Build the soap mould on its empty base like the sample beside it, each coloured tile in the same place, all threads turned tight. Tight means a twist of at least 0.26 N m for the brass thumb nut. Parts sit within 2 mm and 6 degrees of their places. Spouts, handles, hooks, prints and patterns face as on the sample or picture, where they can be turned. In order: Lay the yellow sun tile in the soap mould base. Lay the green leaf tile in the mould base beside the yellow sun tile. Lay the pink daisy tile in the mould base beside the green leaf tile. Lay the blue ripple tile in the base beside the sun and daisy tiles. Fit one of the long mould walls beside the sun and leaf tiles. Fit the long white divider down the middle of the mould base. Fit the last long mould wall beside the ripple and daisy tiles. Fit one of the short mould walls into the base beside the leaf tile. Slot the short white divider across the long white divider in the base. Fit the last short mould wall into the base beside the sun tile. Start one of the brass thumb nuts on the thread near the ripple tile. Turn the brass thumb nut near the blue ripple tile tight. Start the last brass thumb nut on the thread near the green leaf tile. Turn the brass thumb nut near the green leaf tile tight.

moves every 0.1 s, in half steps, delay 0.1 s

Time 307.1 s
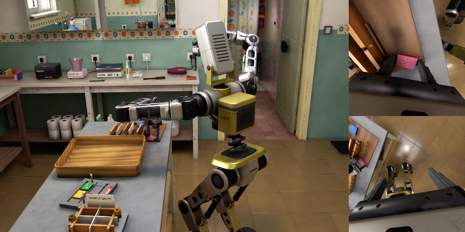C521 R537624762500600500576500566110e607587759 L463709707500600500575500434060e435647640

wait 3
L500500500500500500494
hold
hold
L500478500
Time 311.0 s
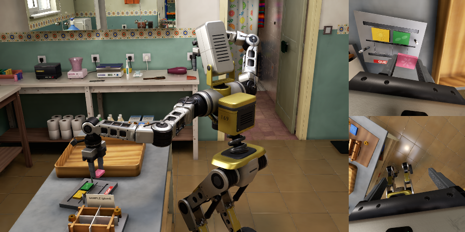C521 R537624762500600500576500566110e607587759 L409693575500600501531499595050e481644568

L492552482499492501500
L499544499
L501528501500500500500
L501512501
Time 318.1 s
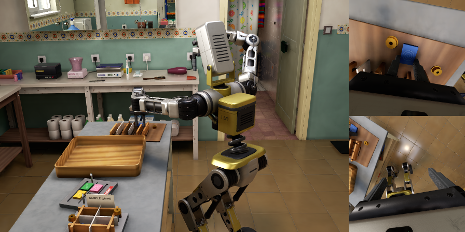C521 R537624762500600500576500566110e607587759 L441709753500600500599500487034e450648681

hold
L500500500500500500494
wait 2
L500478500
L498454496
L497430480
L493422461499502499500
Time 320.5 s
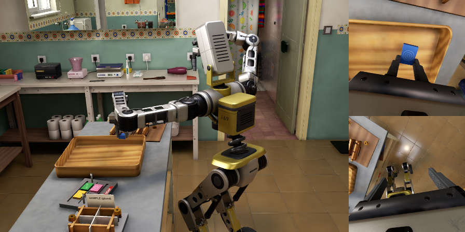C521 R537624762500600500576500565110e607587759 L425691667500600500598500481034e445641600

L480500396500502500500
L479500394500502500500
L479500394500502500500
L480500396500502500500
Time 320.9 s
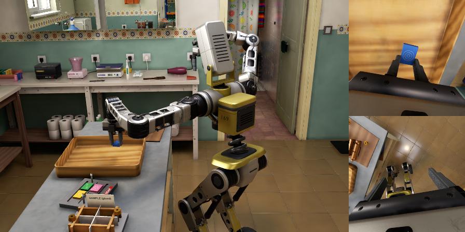C521 R537624762500600500576500566110e607587759 L421691644500600500598500479034e457642584

L480500396e556506459
L479500394497502500500e550510465
L479500394497504500500
L482500394
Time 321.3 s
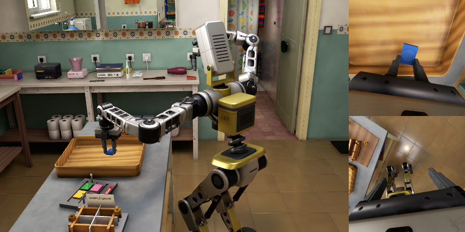C521 R537624762500600500576500566110e607587759 L416691621500600500597500477034e469643574

L482500394500502500500
L480500396500502500500e531506485
L479500394500504500500
L479500394
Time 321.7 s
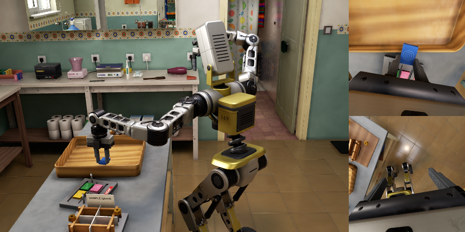C521 R537624762500600500576500566110e607587759 L412691598500600500597500475034e477644570

L480500396499502501500
L480498396499502501500
L480498396e494502503
L480502396499504501500
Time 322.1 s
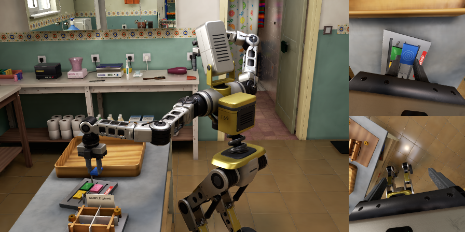C521 R537624762500600500576500566110e607587759 L408691572500600501596500474034e479643569

L480510401
L482522414
L489540448499502499500
L494554480
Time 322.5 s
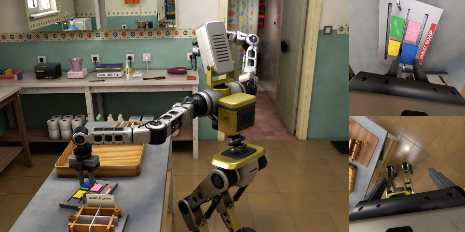C521 R537624762500600500576500566110e607587759 L405694555500600500596500472034e476643571

L496544499
L499526501
L500512503
hold
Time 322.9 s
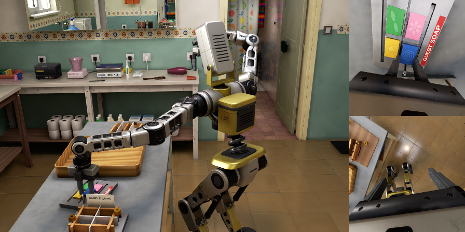C521 R537624762500600500576500566110e607587759 L404702554500600500596500471034e474644572

L500500500
hold
L500502500
L503506500500498500500
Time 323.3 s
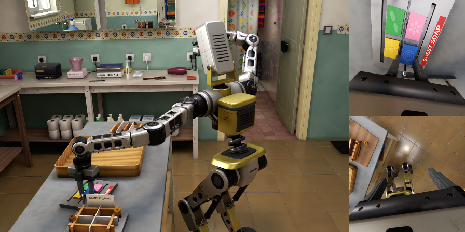C521 R537624762500600500576500566110e607587759 L404703554500600500596500471034e474644572

L504512498e507512498
L504514498
L501512499
L497508500
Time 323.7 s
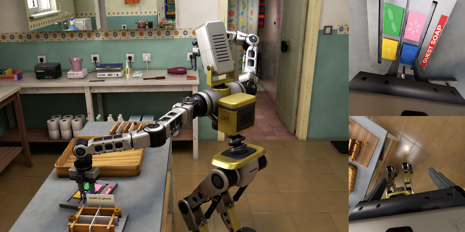C521 R537624762500600500576500566110e607587759 L405705554500600500596500472034e475646571

hold
L499506501
L500508500
L500506500
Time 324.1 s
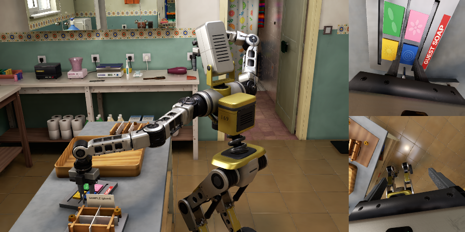C521 R537624762500600500576500566110e607587759 L404707554500600500596500472034e474646572

hold
hold
L500502500500500500510
L501502499500500500503
L499490501
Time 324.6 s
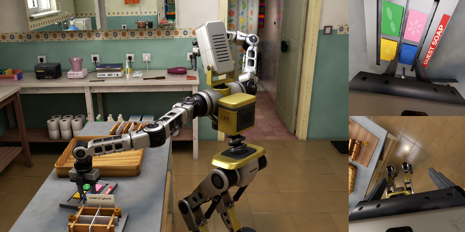C521 R537624762500600500575500566110e607587759 L405707554501600500596499472043e474646572

L499470501
L502446516500498500479
L505430538
L507436565
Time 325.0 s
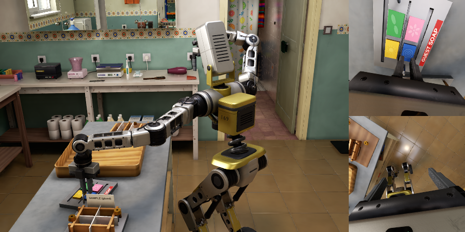C521 R537624762500600500576500566110e607587759 L405697558500600500596500473016e476643570

L509460589500498500500e518498492
L511482602500496500500e510508495
L510494606
L510500609
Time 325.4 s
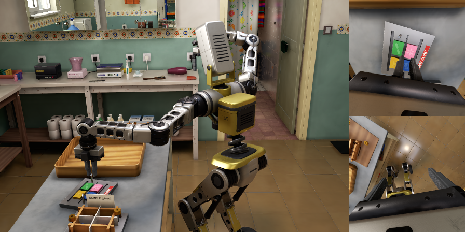C521 R537624762500600500576500566110e607587759 L407691576500600499597500475016e478643569

L511502610501498499500
L511502610501496499500
L511502610e476504513
L510500609501498501500e465504519
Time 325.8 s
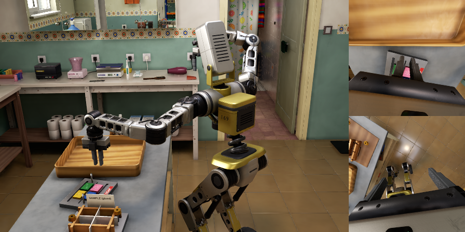C521 R537624762500600500576500566110e607587759 L409691600500600499597500476016e476643571

L510500609501496501500e461502524
L511500607
L511500607501498499500
L511500607501498499500
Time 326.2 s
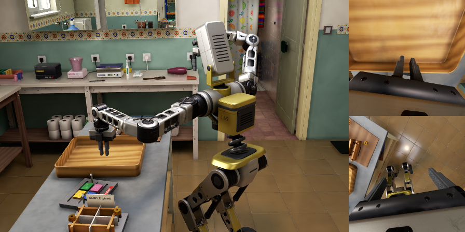C521 R537624762500600500576500566110e607587759 L412691623500600500598500478016e467643575

L510500609500496500500
L510500609
L511500607500498500500
L511500607
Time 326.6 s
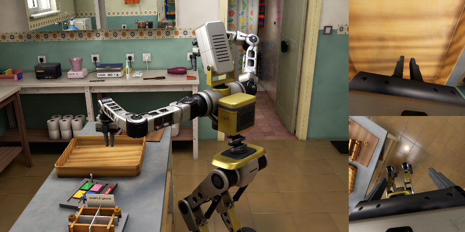C521 R537624762500600500576500566110e607587758 L414691647500600499598500480016e455642586

L511500607501496501500
L510500609
Re499500501 L510500609501498499500e457492583
L511500607501498499500
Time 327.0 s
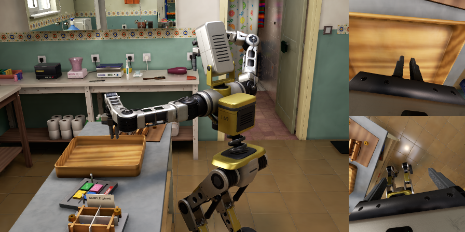C521 R537624762500600500576500566110e607587758 L416691670500600499598500482016e444642601

L511498607501496501500
L511500607
L510500609500498500500
L511500607500498500500
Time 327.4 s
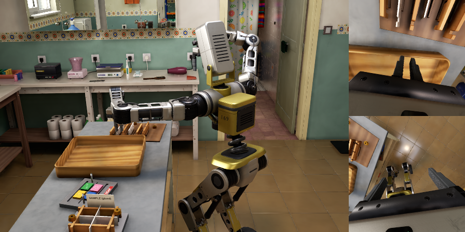C521 R537624762500600500576500566110e607587759 L419691694500600500599500484016e437640621

L511500607501498501500
L510500606501498501500
L510500600500496500500
L509504583
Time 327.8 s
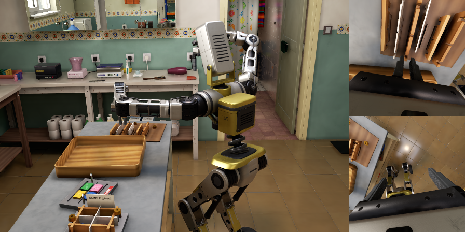C521 R537624762500600500576500566110e607587759 L421691717500600500599500486016e435640644

L506512558
L502514532
hold
hold
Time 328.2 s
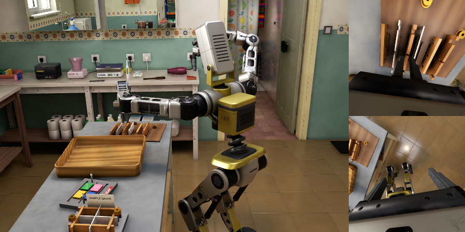C521 R537624762500600500576500566110e607587759 L422693728500600499599500487016e438641658

hold
L501512501
L503528503
L503536503
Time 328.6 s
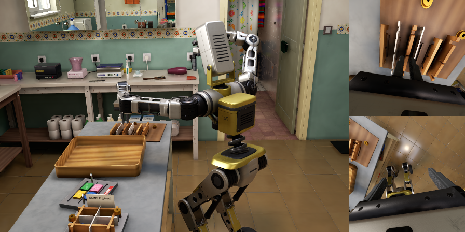C521 R537624762500600500576500566110e607587759 L422695728500600500599500487016e438641658

L501536501e500508503
L500532500
L499526499
L499516499
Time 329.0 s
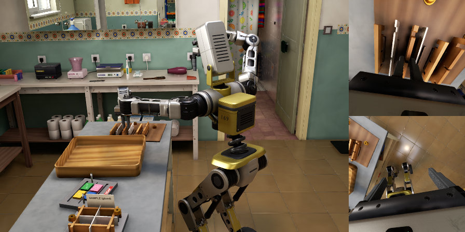C521 R537624762500600500576500566110e607587759 L423702729500600500599500487016e438644659

hold
hold
L500498500500500500490
hold
hold
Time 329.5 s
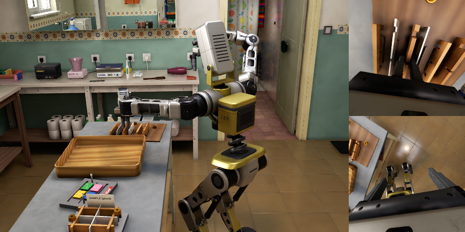C521 R537624762500600500576500566110e607587759 L423704728500600500599500487014e438645658

L500500500
hold
hold
L500480500
L500456497
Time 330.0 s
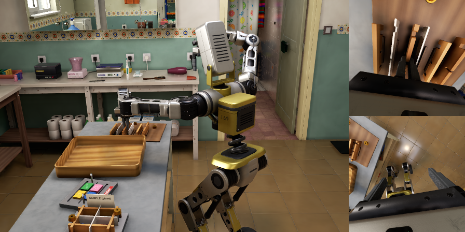C521 R537624762500600500576500566110e607587759 L423702728500600499599500487008e438644658

L497432483
L493422466
L487436438500502500500
L482460414
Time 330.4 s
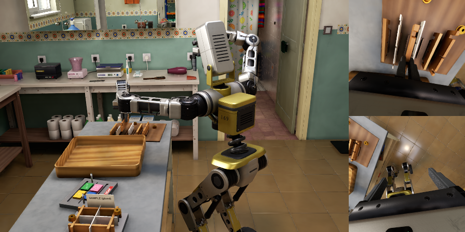C521 R537624762500600500576500566110e607587759 L422689723500600500599500487008e437639655

L479482400500502500500
L479496397500504500500
L479500397
L479500397499502499500
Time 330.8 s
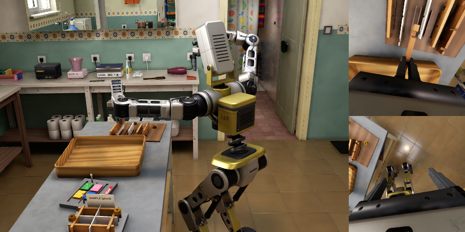C521 R537624762500600500576500566110e607587759 L417685702499600500599501484008e435638635

L479500397499502499500
L479500397500504500500
L479500397
L479500397499502499500
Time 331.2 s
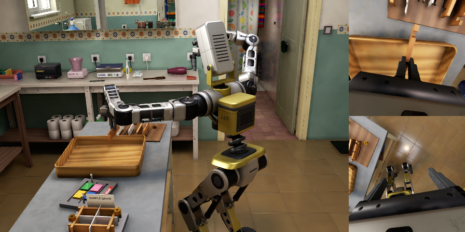C521 R537624762500600500576500566110e607587759 L412685679499600500598501482008e438640615

L479500397499502499500
L480500399500504500500
L480500399
L479500397500502500500
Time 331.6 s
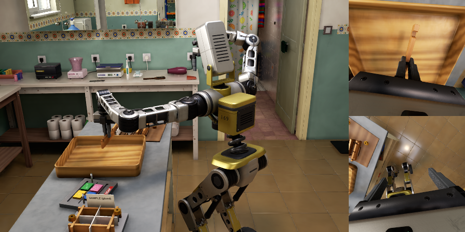C521 R537624762500600500576500566110e607587759 L408685657500600500598500480008e446641598

L479500397499504499500
L479498397
L478498399499502501500
L479500397499502501500e534510464
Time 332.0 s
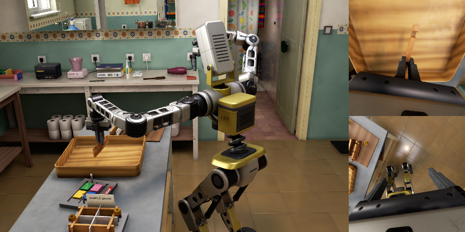C521 R537624762500600500576500566110e607587759 L403685632500600500598500478008e456642585

Re499504499 L479500397500504500500e530512471
L479500397
L478500399500502500500
L479500397
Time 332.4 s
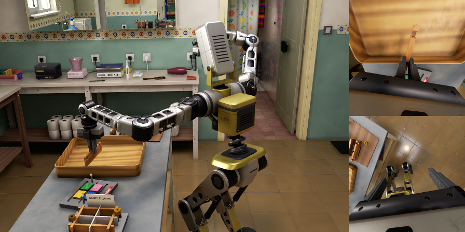C521 R537624762500600500575500566110e607588758 L399685612500600500597500476008e461643580

L479498397499504501500
L479500397
Re500498500 L478500399500504500500e499504501
L479502400
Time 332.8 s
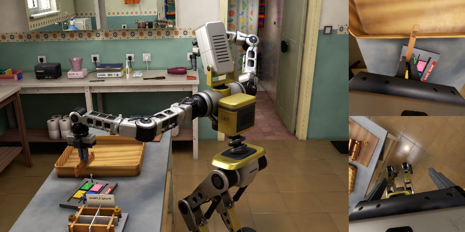C521 R537624762500600500576500566110e607588759 L394685587500600501596500474008e464643578

L481512407497502500500
L484524418497504500500
L487540452
L494550483
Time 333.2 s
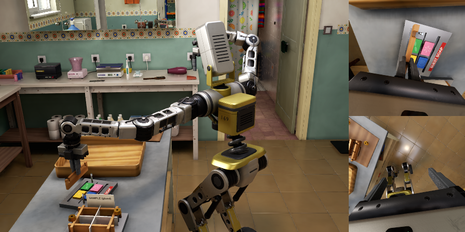C521 R537624762500600500576500566110e607588759 L391689571500600500596500472008e462643580

L499542499
L501526501
hold
L499502501
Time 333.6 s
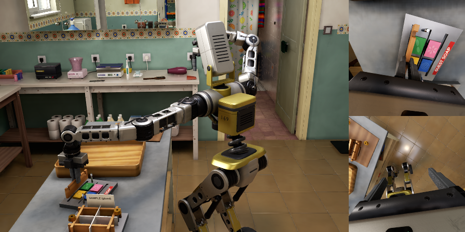C521 R537624762500600500576500566110e607588759 L390697570500600500596500471008e462643580

hold
L500500500
L500502500
L500508500
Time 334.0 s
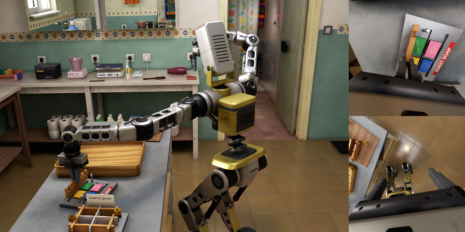C521 R537624762500600500576500566110e607588759 L390697570500600500596500471008e462643580

L500514503
L501516501
L500516500
L500514500
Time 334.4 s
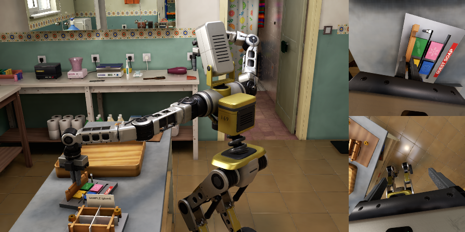C521 R537624762500600500576500566110e607588759 L390700570500600500596500472008e462643580

L500514500
hold
L500502500
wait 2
L500502500500498500506
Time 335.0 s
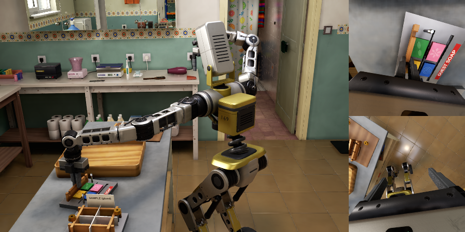C521 R537624762500600500576500566110e607588759 L390702570500600500596500472008e462643580

hold
L500502500500500500500
hold
L500488500
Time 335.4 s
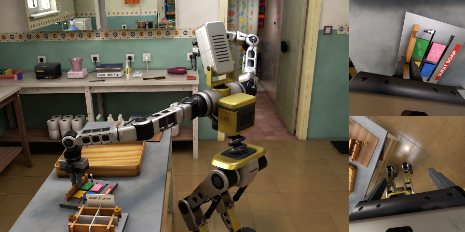C521 R537624762500600500576500566110e607588759 L390703570500600500596500472014e462643580

L500468500
L500446506500500500505e503500500
L502426513
L505432538500498500500
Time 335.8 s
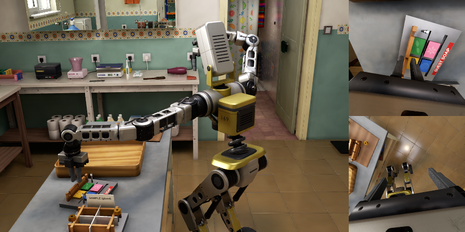C521 R537624762500600500576500566110e607588759 L390694571500600500596500472019e462643580

L510464573
L514490596500498500500
Re500498500 L515500603500496500500e503508497
L515502603
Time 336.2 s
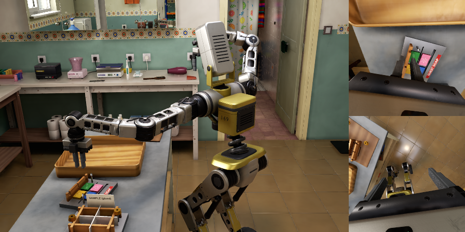C521 R537624762500600500576500566110e607588758 L393687587500600500596500473019e464642578

L514500604501498499500
L514500604501498499500
L514500604501496499500
L515500606
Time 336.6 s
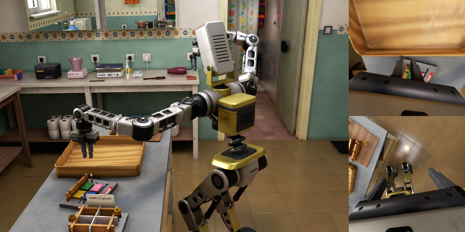C521 R537624762500600500576500566110e607587758 L396687612500600500597500476019e460643581

L514500604500498500500
L515500603500496500500
L515500603
L513500603
